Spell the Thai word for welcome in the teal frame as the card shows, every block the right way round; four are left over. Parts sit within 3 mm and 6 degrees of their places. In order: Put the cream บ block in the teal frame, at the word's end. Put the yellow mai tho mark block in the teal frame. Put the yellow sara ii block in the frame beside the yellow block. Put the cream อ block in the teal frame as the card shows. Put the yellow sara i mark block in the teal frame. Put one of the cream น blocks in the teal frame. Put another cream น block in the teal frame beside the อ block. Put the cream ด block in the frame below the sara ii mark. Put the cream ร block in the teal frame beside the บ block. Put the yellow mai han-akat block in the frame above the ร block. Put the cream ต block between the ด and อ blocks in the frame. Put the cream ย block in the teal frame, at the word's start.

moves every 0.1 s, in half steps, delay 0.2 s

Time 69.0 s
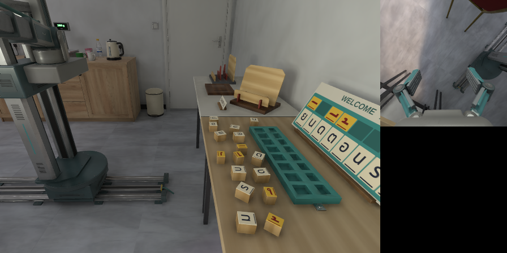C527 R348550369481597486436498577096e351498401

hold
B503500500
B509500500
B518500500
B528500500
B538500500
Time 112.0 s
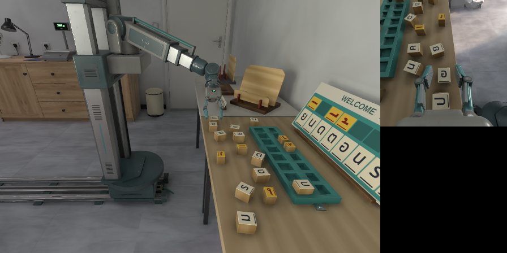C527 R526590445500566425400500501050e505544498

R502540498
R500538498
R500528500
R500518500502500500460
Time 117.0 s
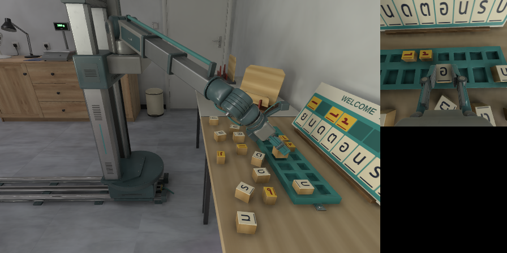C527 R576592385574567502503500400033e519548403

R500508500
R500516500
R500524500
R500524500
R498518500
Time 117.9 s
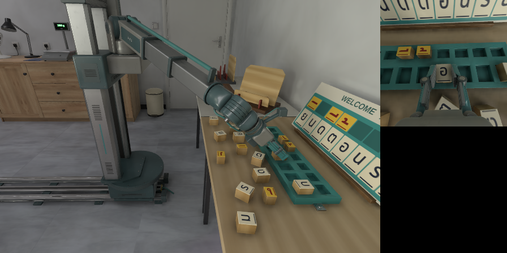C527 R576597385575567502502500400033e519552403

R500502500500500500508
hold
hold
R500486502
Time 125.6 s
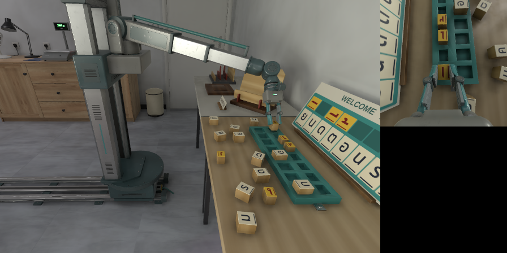C527 R590592436501580440400500498025e567542480

R500518500
R500510500
hold
hold
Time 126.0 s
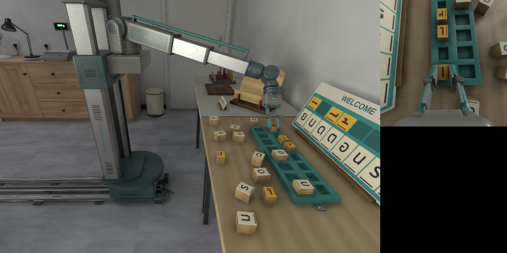C527 R590596436501580439400500498025e567546480

R500504500502500500510
R500504500502500500508
hold
hold
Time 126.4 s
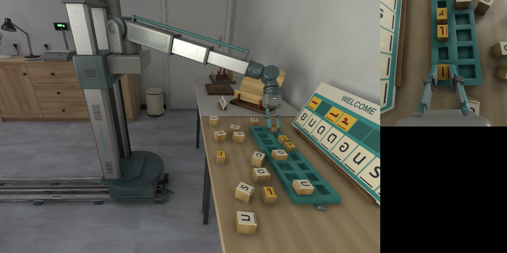C527 R590597436501580440400500498031e567546479

R500486500
R500464500
R498450500496500498500
R492452500490496496500
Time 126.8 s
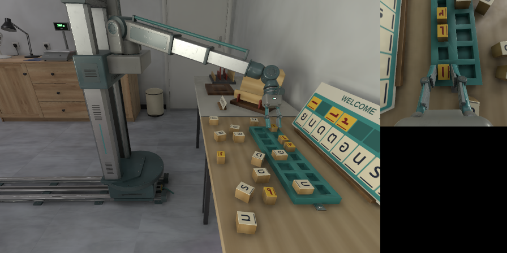C527 R590596436501580440400500498033e567545479

R484464498482492494517
R476478496472486489500
R470490495464482487500
R466496495460478485500
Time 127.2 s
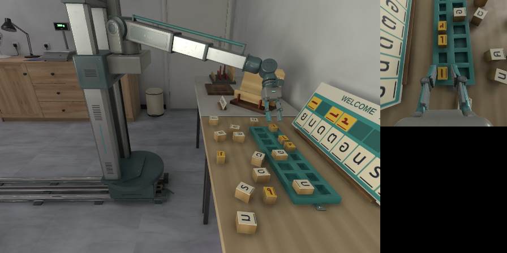C527 R588588435505575435400502495035e564540481

R464498495462476483500
R462498495464472483500
R460498497468470485500
R460498497470466485500
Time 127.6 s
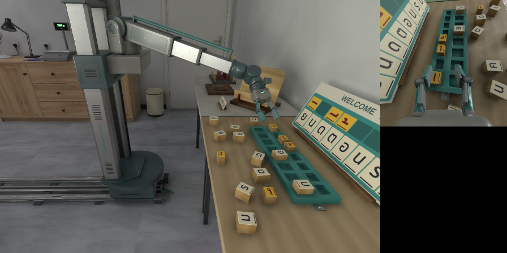C527 R582587434521557421402509480050e550547488

R458498497474464488500
R456500499478460490500
R456498501484456492500
R454500503490454496500
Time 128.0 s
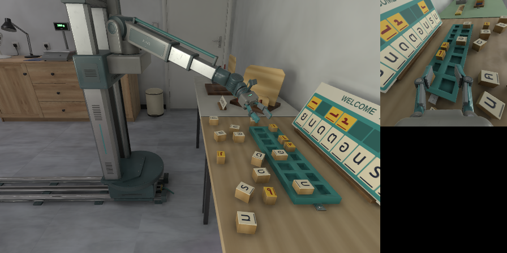C527 R574586434545538419411511455050e527556490

R452502503494454502500
R452502505498454508500
R452504505502456512500
R452504507506456516500
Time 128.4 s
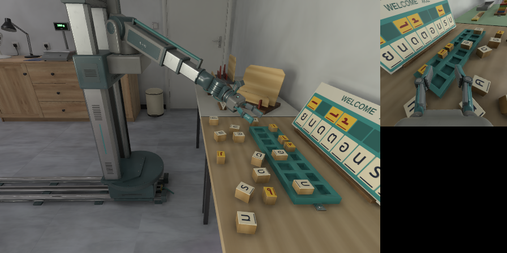C527 R567586434565534432425510434050e512557486

R454504507506458520500
R454502509506458522500
R456504509508462526500
R458506509509466530500
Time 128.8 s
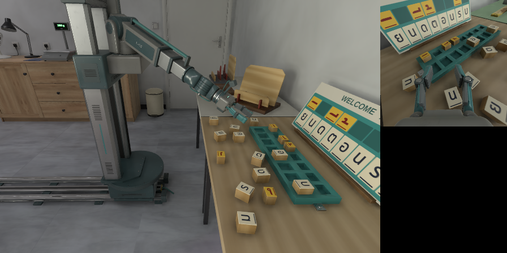C527 R557587436577545455448504415050e495552476

R462512507509472532500
R468514503507480528500
R480514502504488520500
R490512502
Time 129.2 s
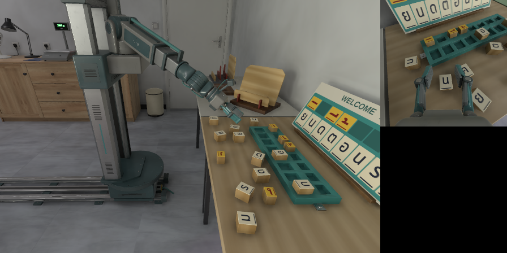C527 R550589437574561472464501407050e491546470

R498508502
hold
hold
hold
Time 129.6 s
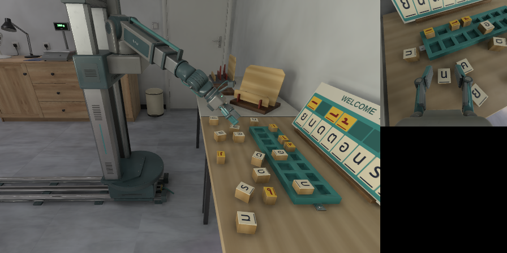C527 R549590437572564474466500406050e490546469

R502516500
R502532500
R500542500
R500540502
R500528500
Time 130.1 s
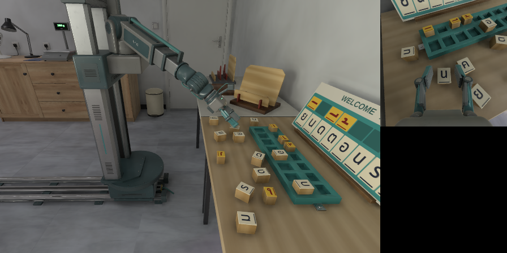C527 R549595437572564474466500406050e491550469

R500518500500500502460
R500510500502500502460
R500504500502500500460
R500502500500500500460
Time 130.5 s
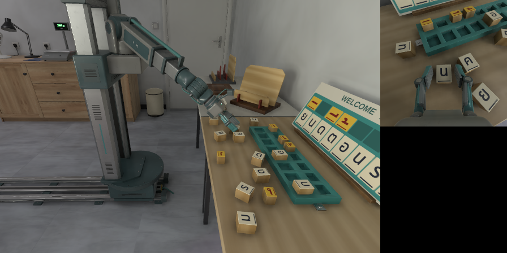C527 R549599437572564474466500406047e491553468

R500500500500500500463
hold
hold
hold
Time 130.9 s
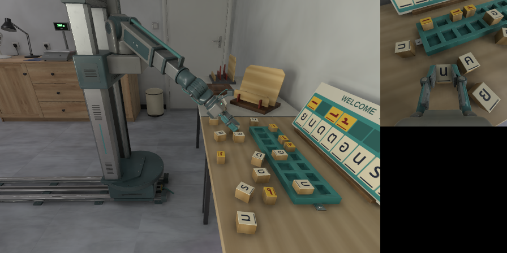C527 R549599437572564474466500406033e491553468

hold
R500466500
R502434498500498500500
R514420492500494500500
R530432483500488500500
R561456467500478500500
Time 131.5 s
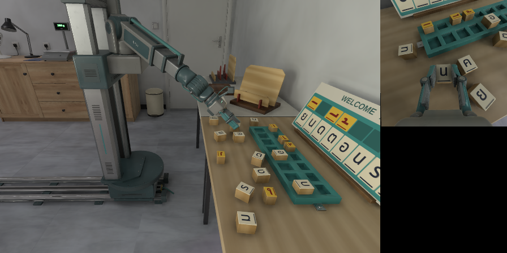C527 R549594437572565474466500406033e491549468

R583474454500468500500
R599490446500462498500
R599500444500462498500
R583514454500468498500
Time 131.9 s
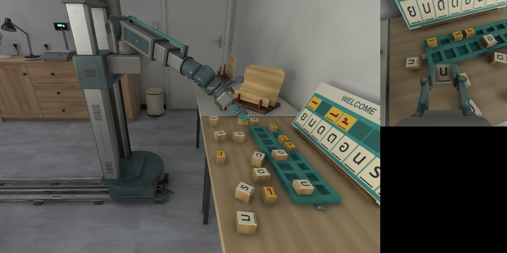C527 R560584431575565485481500402033e503541454

R563524465500476500500
R536532481500486500500
R516536492
R502530500500498500500
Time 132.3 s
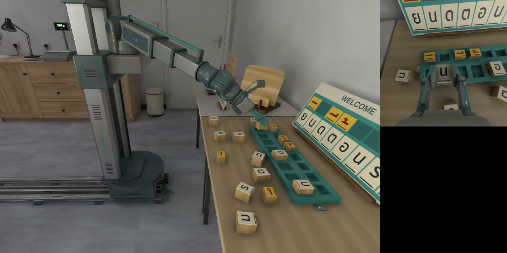C527 R574586424576564499498500400033e513543442

R498520500
hold
hold
hold
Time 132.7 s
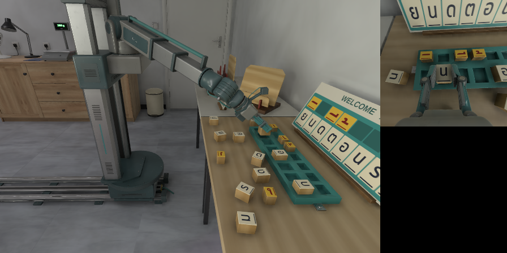C527 R575592423576565501501500400033e515548439

R500508500
R500516500
R500524500
R500526500
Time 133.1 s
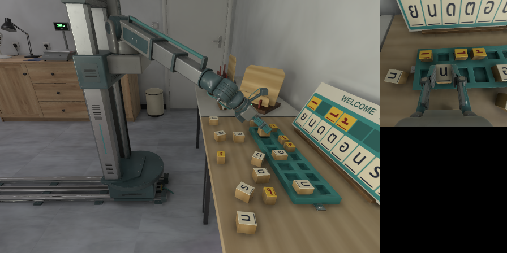C527 R575593423576565501501500400033e515549439

R500520500
hold
R500502500
hold
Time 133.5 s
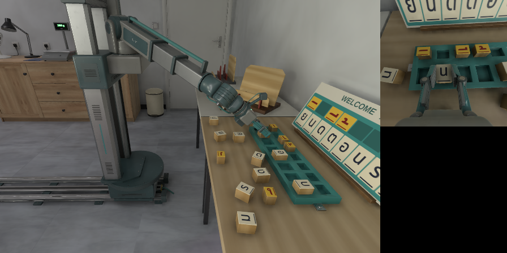C527 R575597423576564501501500400033e515552439

hold
R500502500500500500510
R500502500500500500508
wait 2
R500486500
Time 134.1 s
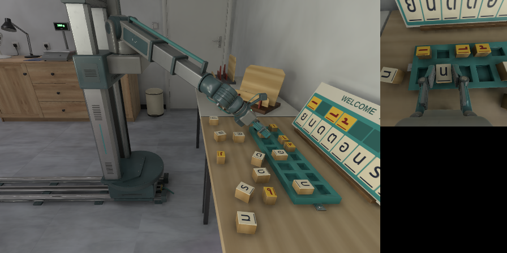C527 R575597423576564501501500400042e515553439

R500464500
R500450510
R499454528500504500500
R501468558500510498515
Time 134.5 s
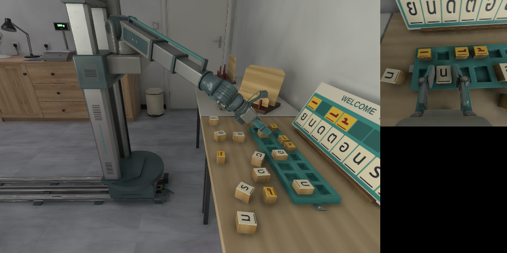C527 R575592423576565501501500400041e515548439

R500482590500516498500
R500494614500518498500
R500502626500520498500
R500506616498518498500
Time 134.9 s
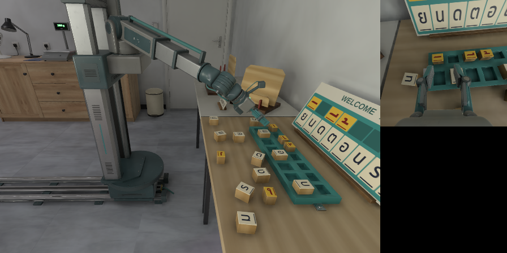C527 R576588437577564495493500400055e514545456

R500512596498514498500
R499514562500510498500
R499512530
R500508510
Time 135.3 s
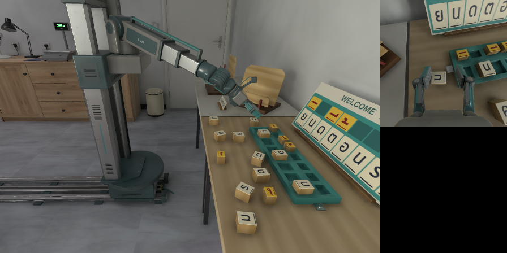C527 R576589454577563487484500401056e513545473

hold
hold
hold
R500516500
R500532500
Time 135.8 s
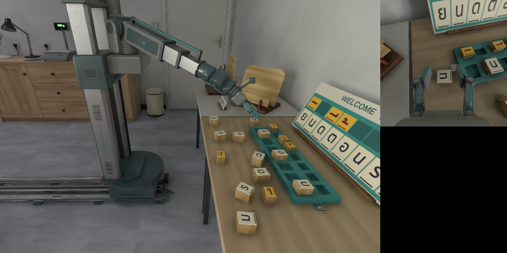C527 R576590456577563487483500402056e512547477

R500542500
R500538498
R500528500
R500518500500500500460
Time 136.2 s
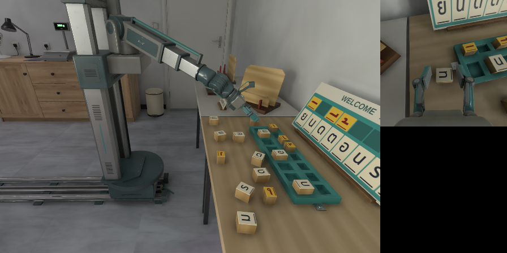C527 R576596456577563487483500402056e512551477

R500510500500500500460
R500506500500500500460
R500502500500500502460
R500500500500500502460
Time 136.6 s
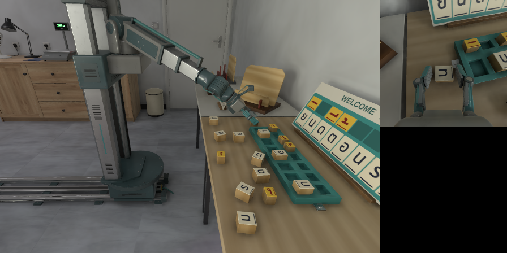C527 R576599456577563487483500402043e513555477

R500500500500500500490
R500500500500500500490
R500500500500500500490
hold
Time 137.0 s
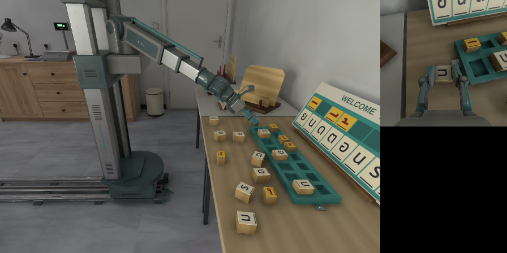C527 R576599456577563487483500402039e513554477

hold
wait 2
R500466500
R500434498
R500420488500504494500
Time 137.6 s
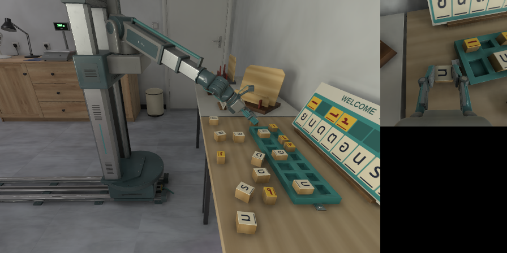C527 R576598456576563487483500402039e513553477

R500434476498508488500
R503458456496516480500
R505476438494522474500
R505488424495530472500
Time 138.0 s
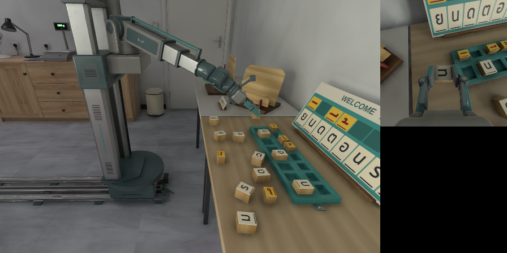C527 R576586452579558483478500402039e511545476

R503494418493534472500
R502496418492538476500
R502496418490538480500
R502496416492540486500
